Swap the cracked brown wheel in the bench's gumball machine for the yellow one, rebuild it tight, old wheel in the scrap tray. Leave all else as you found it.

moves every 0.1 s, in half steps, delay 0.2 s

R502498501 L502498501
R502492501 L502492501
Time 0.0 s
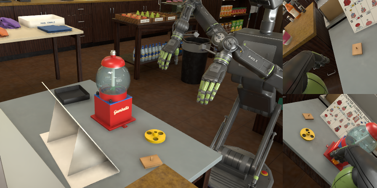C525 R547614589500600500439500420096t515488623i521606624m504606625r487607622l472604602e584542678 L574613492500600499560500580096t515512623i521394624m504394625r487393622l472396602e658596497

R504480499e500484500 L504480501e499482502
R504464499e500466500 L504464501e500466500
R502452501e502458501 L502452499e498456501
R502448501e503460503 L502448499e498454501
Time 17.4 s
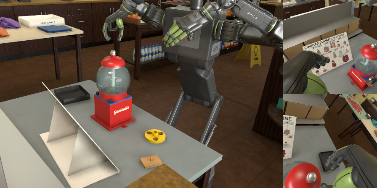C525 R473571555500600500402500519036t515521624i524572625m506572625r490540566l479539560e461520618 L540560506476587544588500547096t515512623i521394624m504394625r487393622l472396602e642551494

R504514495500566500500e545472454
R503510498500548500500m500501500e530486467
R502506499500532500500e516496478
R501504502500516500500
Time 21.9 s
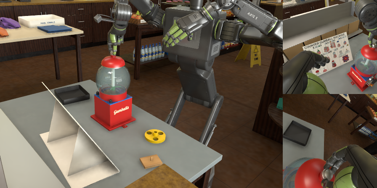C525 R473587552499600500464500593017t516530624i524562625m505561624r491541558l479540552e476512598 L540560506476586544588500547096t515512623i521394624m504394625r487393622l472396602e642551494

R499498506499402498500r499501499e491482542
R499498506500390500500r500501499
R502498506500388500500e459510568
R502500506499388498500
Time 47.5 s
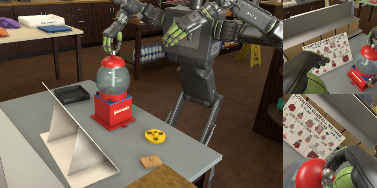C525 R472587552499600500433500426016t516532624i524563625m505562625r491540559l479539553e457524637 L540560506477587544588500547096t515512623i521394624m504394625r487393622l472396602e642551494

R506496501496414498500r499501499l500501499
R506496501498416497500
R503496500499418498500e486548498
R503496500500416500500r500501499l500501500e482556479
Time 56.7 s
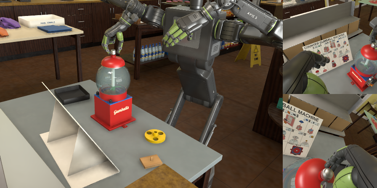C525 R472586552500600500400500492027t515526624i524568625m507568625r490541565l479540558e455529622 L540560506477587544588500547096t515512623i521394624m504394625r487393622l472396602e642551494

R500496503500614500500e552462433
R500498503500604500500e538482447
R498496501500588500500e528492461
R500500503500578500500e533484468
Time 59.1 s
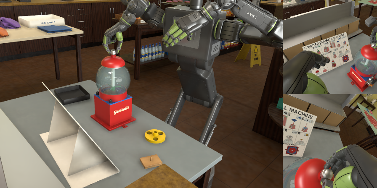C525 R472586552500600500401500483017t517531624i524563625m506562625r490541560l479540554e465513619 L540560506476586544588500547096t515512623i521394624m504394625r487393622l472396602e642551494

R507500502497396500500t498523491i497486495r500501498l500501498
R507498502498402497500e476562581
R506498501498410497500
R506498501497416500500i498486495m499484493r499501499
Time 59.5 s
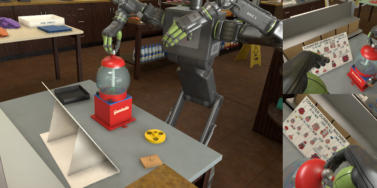C525 R472586552499600500443500418017t515532624i524564625m506563625r490542557l478542552e457525641 L540560506477587544588500547096t515512623i521394624m504394625r487393622l472396602e642551494

R506498501497420500500e483562520
R503498500499420498500e480566503
R501496502500418497500e481562484
R500494500500412500500t504524491i498488496e482554466
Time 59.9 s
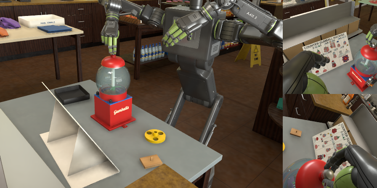C525 R472586552498600500496500400017t513531624i523562625m506563625r490542556l478542551e453537651 L540560506476587544588500547096t515512623i521394624m504394625r487393622l472396602e642551494

R500494500500406500500e483548448
R501492502500400500500
R501490502498396501500
R503490500498428501500
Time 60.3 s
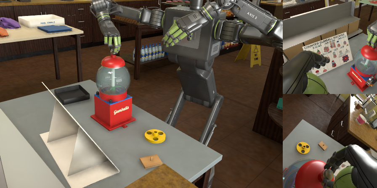C525 R473585552500600500566500425017t514531624i523562625m506562625r490542556l478542551e449549644 L540560506476587544588500547096t515512623i521394624m504394625r487393622l472396602e642551494

R503496500500470500500t501525491m500487494
Rt501523491i499489496r500501499
Rt500517494i499492497m500491496
R500496503
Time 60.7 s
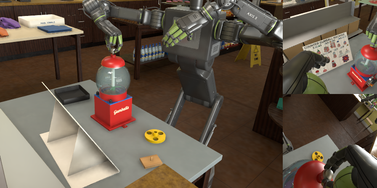C525 R473584552500600500591500459017t515531624i523562625m506562625r490542556l478542551e448551633 L540560506477586544588500547096t515512623i521394624m504394625r487393622l472396602e642551494

R496478511500508500500
R494458525500516500500
R484462559498536501500
R475484596500558500500t501520493i499491497m500489495
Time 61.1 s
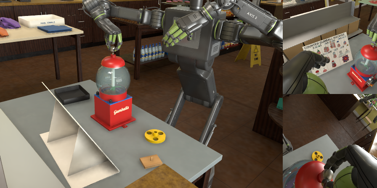C525 R472583553500600500591500458017t514530624i524562625m506562625r490543556l478542551e448550633 L540560506476587544588500547096t515512623i521394624m504394625r487393622l472396602e642551494

R468510614500570500500t501522492i498489496m500487494
R468532611500576500500t502525491i498488496m500486494
R474560595500578497500
R480584577500576497500
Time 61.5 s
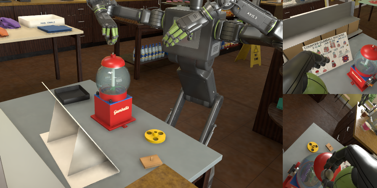C525 R467579570499600500568500426017t514530624i524562624m506562625r490543556l478542551e452553658 L540560506476586544588500547096t515512623i521394624m504394625r487393622l472396602e642551494

R484596565502572499500
R486600561502570499500e575528586
R487600560500570500500e575522574
R487600560501570502500e568512561
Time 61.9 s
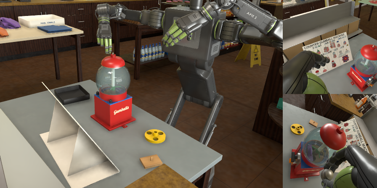C525 R460600590500600500510500400017t514530624i524562624m507562625r490543556l478542551e466562685 L540560506477587544588500547096t515512623i521394624m504394625r487393622l472396602e642551494

R486600561501570502500e560504547
R486602561502570499500e547506532
R486600558502570499500e532512519
R485602556503572500500e516518511
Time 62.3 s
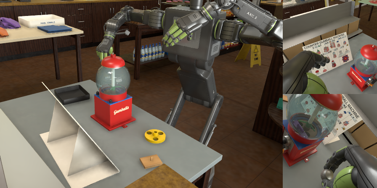C525 R456623603500600500457500410017t514530624i524562624m507562625r490543556l478542551e481565699 L540560507477587544588500547096t515512623i521394624m504394625r487393622l472396602e642551494

R483602558501572502500e492508493
R483604560503572500500e463492478
R481602562503570500500e434484452
R480598557503568500500e409480426
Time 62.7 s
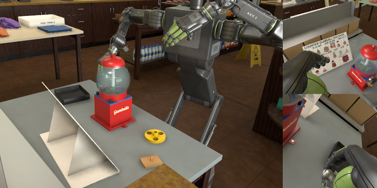C525 R453646616501600500417501444017t514530624i524562624m507562625r490543556l478542551e485567701 L540560507476587544588500547096t515512623i521394624m504394625r487393622l472396602e642551494

R485588544503550500500e408492411
R489576526502528503500
R496560511501512502500
R500542503
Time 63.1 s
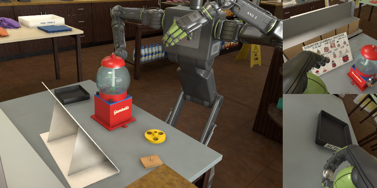C525 R449667626500600500402500482017t514530624i524562624m507562625r490543556l478542551e468564687 L540560507476587544588500547096t515512623i521394624m504394625r487393622l472396602e642551494

R501530502500502500500e482514466
R501522502t503524491i498489496m499487494e489514478
R501512502t503521493i498491497m499488495e494508489
Rt502517495i498493498m499490496e499502498
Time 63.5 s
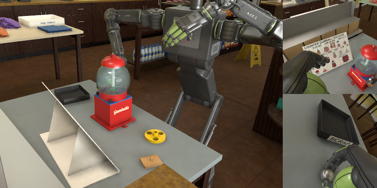C525 R449677626500600500401500486017t514530624i524562624m507562625r490543556l478542551e459567675 L540560506477587544588500547096t515512623i521394624m504394625r487393622l472396602e642551494

Rt502521493i498492497
Rt502524492i498490497m499488495
Rt503526490i498489496m499487494
R500502500
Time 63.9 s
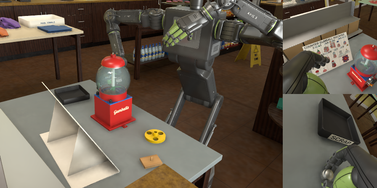C525 R449677626500600500401500486018t515530624i523562624m507562625r490543556l478542551e459568674 L540560506476587544588500547096t515512623i521394624m504394625r487393622l472396602e642551494

R500506500
hold
R501506502
hold
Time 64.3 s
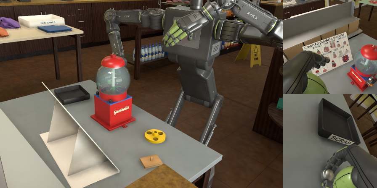C525 R449678626500600500401499486017t515530624i523562624m506561624r490543556l478542551e458568673 L540560506476587544588500547096t515512623i521394624m504394625r487393622l472396602e642551494

hold
R501502502t501516495i499493498m500492497
R501498502t500503500i500499500m500499500
Rt500498500i500502500m500502500
R500498500t500497500i500504500m500504500
Rt500493500i500508500m500509500r500499501l500499501
Rt500492500i500510501m500510500r500499502l500500503
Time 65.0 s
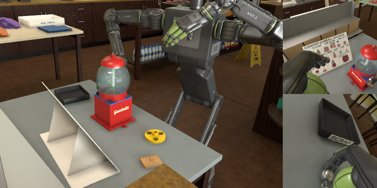C525 R449677626500600500401500486020t515528624i523563625m506562625r490543556l478542551e459568674 L540560506477587544588500547096t515512623i521394624m504394625r487393622l472396602e642551494

Rt500494500i500511501m500507501r500498506l501498505
Rt500498500i501510501r500499504l500499503
R500494500r500498504l501498505
R502468499i501506500r500498504l501499504
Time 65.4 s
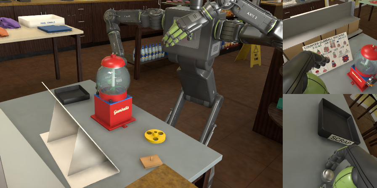C525 R449677626500600500401500486034t515522624i523570625m506571625r490542557l478541553e459568674 L540560506476587544588500547096t515512623i521394624m504394625r487393622l472396602e642551494

R501438494i500498500l501499503
R499416476498496501500i500495500r500500502l500500502
R498404454498492501500i500494500r500501502l500500501e528478541
R498400441500488500500
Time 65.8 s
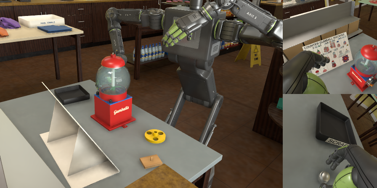C525 R448671626500600500401500486040t515521624i524579625m506573626r490539564l479539559e462565680 L540560506477587544588500547096t515512623i521394624m504394625r487393622l472396602e642551494

R496400435500488500500
R497398432498488501500
R496398435500488500500
R496396435500488500500
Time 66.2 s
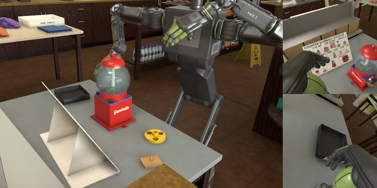C525 R448649614500600500402500479037t515521624i524573625m506573626r490540566l478539560e468562687 L540560507476587544588500547096t515512623i521394624m504394625r487393622l472396602e642551494

R495396434500486500500
R497398432500486500500
R500400433498488501500
R508402431498488501500
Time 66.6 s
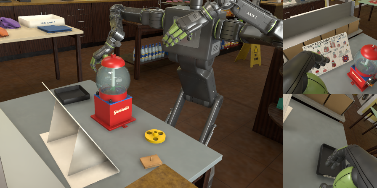C525 R447629602500600500404500471037t515521624i524573625m506573626r490540566l478539560e465561684 L540560506477587544588500547096t515512623i521394624m504394625r487393622l472396602e642551494

R520404430500488500500
R533408428500488500500
R545414426500488500500
R556424425500488500500
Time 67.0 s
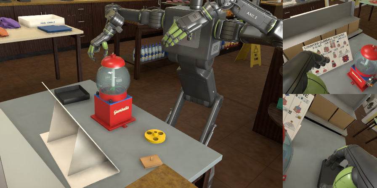C525 R448608587500600500407500462037t515521624i524573625m506573626r490540566l478539560e457559672 L540560506477587544588500547096t515512623i521394624m504394625r487393622l472396602e642551494

R564430425500488500500e475454396
R566434425500488500500e486450391
R565438426500488500500e496454391
R550460430500490500500e500466407
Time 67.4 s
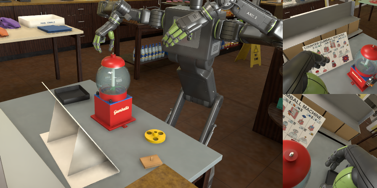C525 R461588569500600500412500452037t515521624i524573625m506573626r490540566l478539560e450552650 L540560506477587544588500547096t515512623i521394624m504394625r487393622l472396602e642551494

R532484439500492500500
R514496465
hold
hold
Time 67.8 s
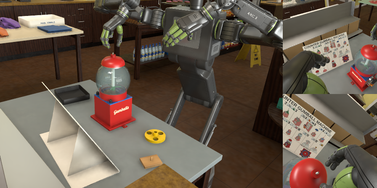C525 R472580555500600500416500446037t515521624i524573625m506573626r490540566l478539560e450544630 L540560506476587544588500547096t515512623i521394624m504394625r487393622l472396602e642551494

hold
R498522501498500501500
R497546500
R498552501
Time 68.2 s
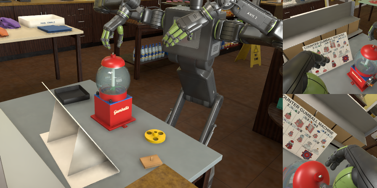C525 R473579552500600500416500445037t515521624i524573625m506573626r490540566l478539560e450544629 L540560506476587544588500547096t515512623i521394624m504394625r487393622l472396602e642551494

R500542503
R500524503
hold
R502498503
